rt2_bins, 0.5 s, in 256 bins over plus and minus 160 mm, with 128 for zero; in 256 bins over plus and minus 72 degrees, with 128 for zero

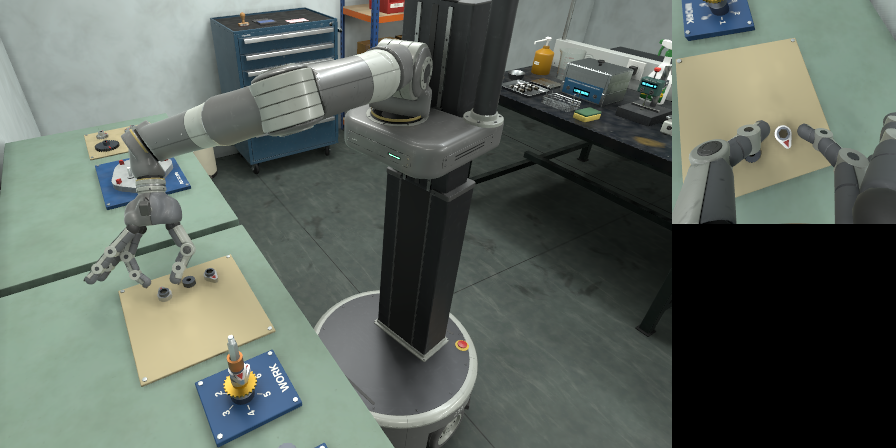R 656 -111 915, 32 50 -80, 86 -50 2, 37, tips 0 -31 176, 30 125 157, 0 29 178, -30 125 157. Base. Camera 848 678 1551, -54 -62 -58, -75 66 -1

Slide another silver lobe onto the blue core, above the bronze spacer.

0 129 125 125 128 128 128 193 128 128 128 128 128 128 128 128 128 128 128 128 128 128 128
